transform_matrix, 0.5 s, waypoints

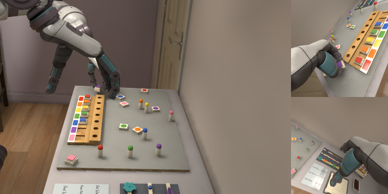R 616 -560 389, 0 0 -100, 100 0 0, 119, tips 21 -14 152, 30 130 154, 6 130 155. L 623 156 69, 1 0 -100, -84 54 0, 28, tips 21 -33 153, 34 -81 154, 9 -82 154. Base. Camera 691 -1271 722, 10 89 -44, 99 -7 8
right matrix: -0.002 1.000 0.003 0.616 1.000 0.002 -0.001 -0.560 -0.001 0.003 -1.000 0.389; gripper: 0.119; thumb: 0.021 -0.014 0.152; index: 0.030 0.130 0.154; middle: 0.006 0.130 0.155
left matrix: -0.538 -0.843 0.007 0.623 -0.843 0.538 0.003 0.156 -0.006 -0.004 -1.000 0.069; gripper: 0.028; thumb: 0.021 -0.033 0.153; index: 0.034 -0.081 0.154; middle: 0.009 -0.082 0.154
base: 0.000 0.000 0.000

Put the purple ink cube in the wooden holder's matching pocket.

right matrix: -0.002 1.000 0.003 0.616 1.000 0.002 0.000 -0.560 0.000 0.003 -1.000 0.389
left matrix: -0.916 -0.401 0.006 0.592 -0.401 0.916 -0.003 -0.037 -0.004 -0.005 -1.000 0.086; gripper: 0.013; thumb: 0.022 -0.046 0.150; index: 0.033 -0.076 0.153; middle: 0.009 -0.076 0.153
